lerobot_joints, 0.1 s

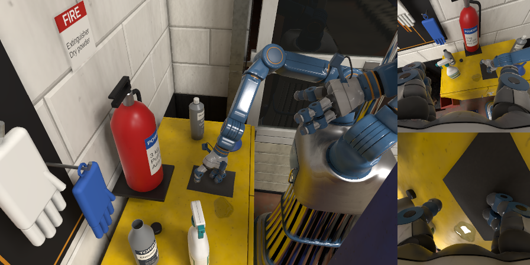R joints -13 72 29 84 94 -33 49, 534 201 42, 37 33 -87, -64 -59 -50, 69, tips 0 -47 116, 16 45 117, -15 45 117. L joints 41 -44 3 124 37 47 18, 296 340 495, 87 0 -50, -9 -98 -15, 115, tips 0 72 116, 15 -71 117, -15 -71 117. Torso joints 281. Camera 447 876 861, 13 -74 -66, -99 -16 -1
{"right_j1.pos": -13.1, "right_j2.pos": 72.2, "right_j3.pos": 28.7, "right_j4.pos": 83.6, "right_j5.pos": 94.0, "right_j6.pos": -32.5, "right_j7.pos": 49.3, "right_grip.pos": 61, "right_thumb_x.pos": 0.0, "right_thumb_y.pos": -46.9, "right_thumb_z.pos": 115.9, "right_index_x.pos": 15.6, "right_index_y.pos": 45.1, "right_index_z.pos": 117.1, "right_middle_x.pos": -14.5, "right_middle_y.pos": 45.1, "right_middle_z.pos": 117.0, "left_j1.pos": 41.1, "left_j2.pos": -44.2, "left_j3.pos": 2.7, "left_j4.pos": 124.2, "left_j5.pos": 36.8, "left_j6.pos": 46.5, "left_j7.pos": 17.7, "left_grip.pos": 100, "left_thumb_x.pos": 0.0, "left_thumb_y.pos": 72.0, "left_thumb_z.pos": 115.6, "left_index_x.pos": 15.2, "left_index_y.pos": -70.7, "left_index_z.pos": 117.3, "left_middle_x.pos": -15.2, "left_middle_y.pos": -70.7, "left_middle_z.pos": 117.3, "t1.pos": 281.0}

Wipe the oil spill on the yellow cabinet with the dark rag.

{"right_j1.pos": -18.5, "right_j2.pos": 77.4, "right_j3.pos": 29.7, "right_j4.pos": 75.9, "right_j5.pos": 95.7, "right_j6.pos": -35.2, "right_j7.pos": 49.1, "right_grip.pos": 64, "right_thumb_x.pos": 0.0, "right_thumb_y.pos": -47.2, "right_thumb_z.pos": 115.9, "right_index_x.pos": 14.7, "right_index_y.pos": 48.3, "right_index_z.pos": 117.2, "right_middle_x.pos": -15.7, "right_middle_y.pos": 48.2, "right_middle_z.pos": 117.2, "left_j1.pos": 41.1, "left_j2.pos": -44.0, "left_j3.pos": 2.7, "left_j4.pos": 124.1, "left_j5.pos": 36.8, "left_j6.pos": 46.5, "left_j7.pos": 17.7, "left_grip.pos": 100, "left_thumb_x.pos": 0.0, "left_thumb_y.pos": 72.0, "left_thumb_z.pos": 115.6, "left_index_x.pos": 15.2, "left_index_y.pos": -70.7, "left_index_z.pos": 117.3, "left_middle_x.pos": -15.2, "left_middle_y.pos": -70.7, "left_middle_z.pos": 117.3, "t1.pos": 280.8}
